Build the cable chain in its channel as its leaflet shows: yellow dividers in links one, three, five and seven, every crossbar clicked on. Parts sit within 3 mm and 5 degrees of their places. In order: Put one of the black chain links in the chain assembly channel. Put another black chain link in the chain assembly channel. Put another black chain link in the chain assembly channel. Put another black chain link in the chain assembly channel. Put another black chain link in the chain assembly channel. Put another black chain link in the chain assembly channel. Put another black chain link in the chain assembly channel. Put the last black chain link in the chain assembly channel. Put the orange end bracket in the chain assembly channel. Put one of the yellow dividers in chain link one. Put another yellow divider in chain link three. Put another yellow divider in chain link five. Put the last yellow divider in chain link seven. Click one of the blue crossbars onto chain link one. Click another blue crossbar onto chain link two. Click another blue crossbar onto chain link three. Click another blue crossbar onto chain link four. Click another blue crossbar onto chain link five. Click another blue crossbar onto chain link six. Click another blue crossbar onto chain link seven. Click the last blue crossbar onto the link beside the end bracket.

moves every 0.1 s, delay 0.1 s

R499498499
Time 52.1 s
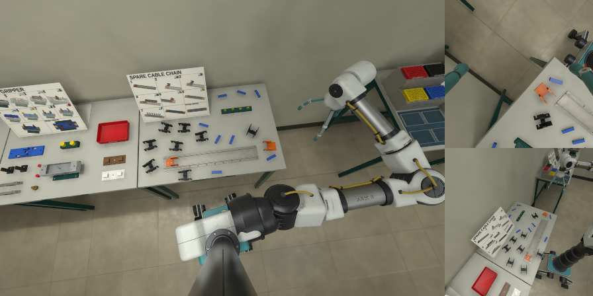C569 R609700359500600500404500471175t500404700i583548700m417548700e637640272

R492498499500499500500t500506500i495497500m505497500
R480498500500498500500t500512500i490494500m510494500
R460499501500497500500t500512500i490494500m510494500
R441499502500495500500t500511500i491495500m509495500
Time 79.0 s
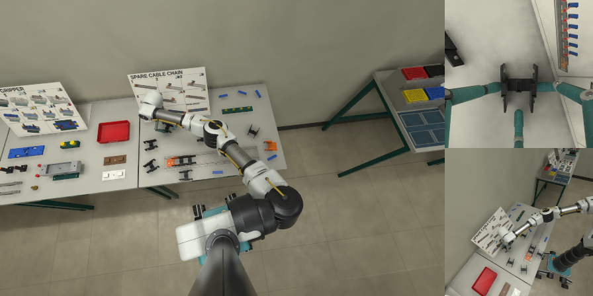C569 R417769384500600500567500574049t500464699i529520699m481511697e493684333

R510464489500498500500t500512498i489486497m506497499e529493520
R521458479500495500500i491485497e548496528
R536463465500492500500i492484497e565504531
R548475454499490500500e573512526
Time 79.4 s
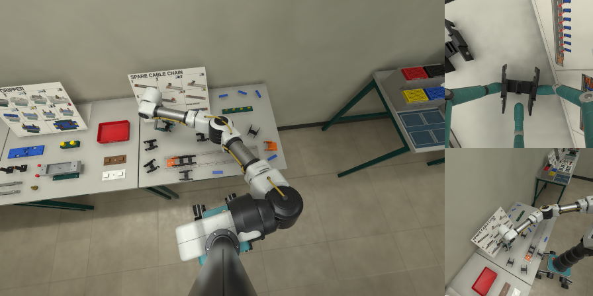C569 R420759381500600501565499576042t500465699i526521699m489507696e506683341

R556487446499489500500e576519519
R560494442499488500500t500510498i492485497m499501500e574519513
R561498439499488499500i493485498
R561499439499488499500
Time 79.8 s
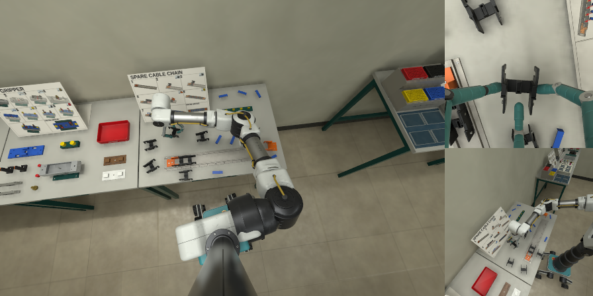C569 R437754365499600501555499583043t500465699i528520699m488507696e530689346

R560500438498488499500t500512498i490485497m500499500
R559501440498489499500i488485496m501499500
R555503444498489499500e553509495
R549506450499490499500
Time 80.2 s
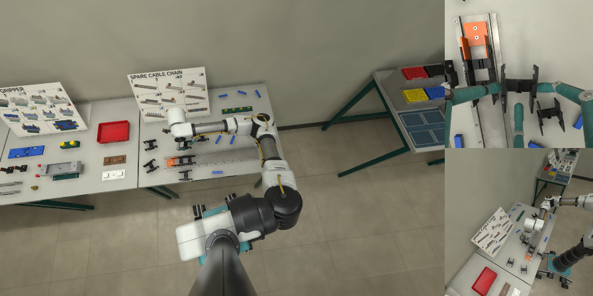C569 R455754347499600501544500590043t500465699i529519700m488507696e549694346

R537511462499492499500
R525516473499495499500
R513514485499497499500t500511498i490485496m499501500
hold
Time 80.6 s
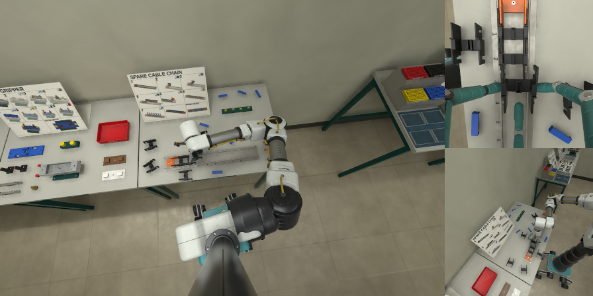C569 R467758336499600501537500593043t500465699i529519700m489507696e557696344

R501503497499499499500t500510499i490486497
R500500498t500511498i489485496m501499500
hold
Rt500512498i489484496
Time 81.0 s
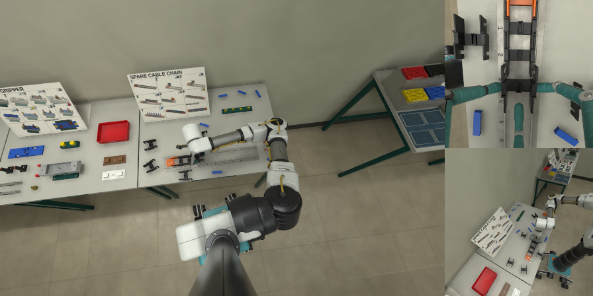C569 R468759334500600500536500593043t500465699i529519699m489507696e558696343

hold
R499501499501500500500t500511498i489485496
R498504499502499499500i490485496m499501500
R498508498t500510499i491486497m498501501
R498511498
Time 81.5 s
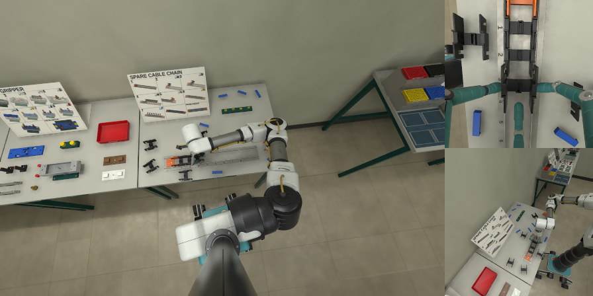C569 R467761335501600501535499594043t500465699i530519699m488507696e557697343

R499513499t500511498i489485496m501500500
R500515499i490485497m500500499
R500514499t500510498i491486497m499500500
R500513499i491487497m498501500
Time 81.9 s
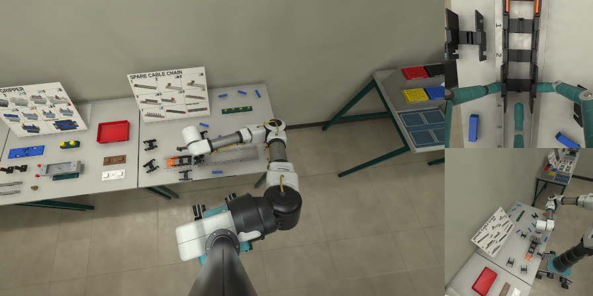C569 R468765335501600501535499594044t500465699i530518699m488507696e557699342

R500510499t500511498i489486496m501500500
R500508499i488485496
Rt500512498m502499499
hold
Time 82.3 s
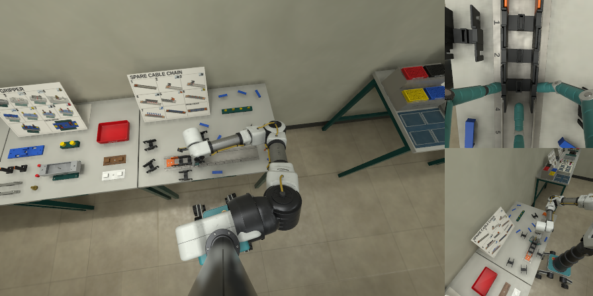C569 R468768335501600501535499594043t500465699i530518699m488507696e558700341

hold
Rt500509498i491489497m499500500
Rt500503499i497495499
Rt500499500i501500500
Rt500499500i501500500m499501500
Rt500498500i501500500m498501500
Rt500498500i502501500m498502500
Rt500495500i505502500m494504501
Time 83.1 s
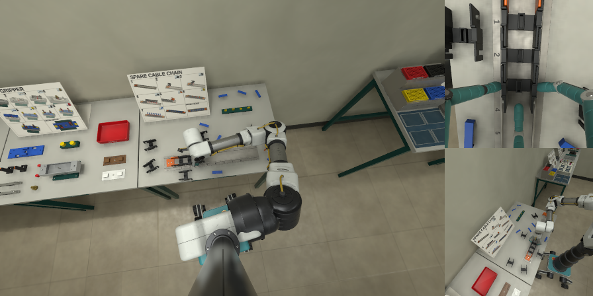C569 R468768335501600501535499594048t500462699i532520699m486508695e558700341

Rt500492500i508504500m483510503
Rt500495500i506502500m480511503
Rt500499500i502500500m484509502
Ri499499500
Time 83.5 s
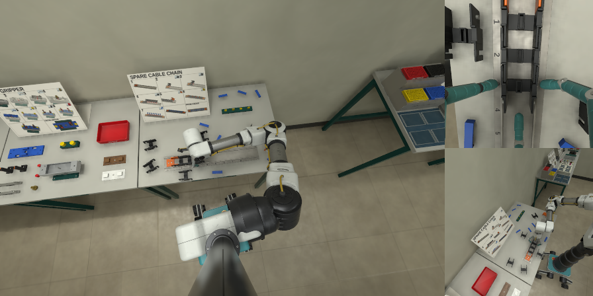C569 R468768335501600501535499594073t500455699i539523699m466520699e558700341

Ri499499500
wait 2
R499497499
R499490499
R498480498
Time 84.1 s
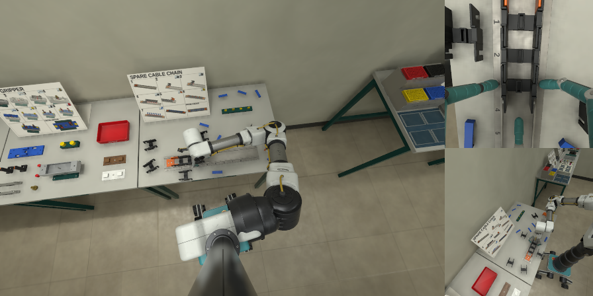C569 R468768335501600501535499594074t500456699i538522699m464521699e558700341

R493470489500501500500m499500500e493488507
R485464476500502500500
R474470460499502500500
R466481449499502500500e458492507
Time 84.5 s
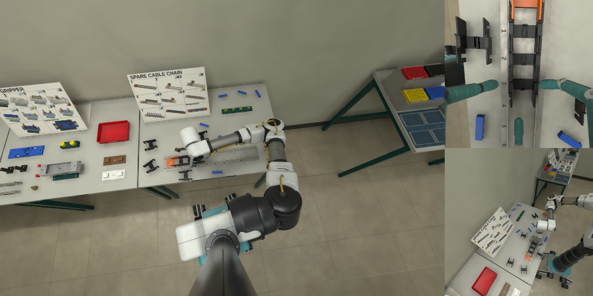C569 R464759329501600501536499593074t500456699i538522699m463521699e553698343

R465494446499502500500e456495504
R468504450500502500500e459500500
R476512462500502500500e472508496
R484516474
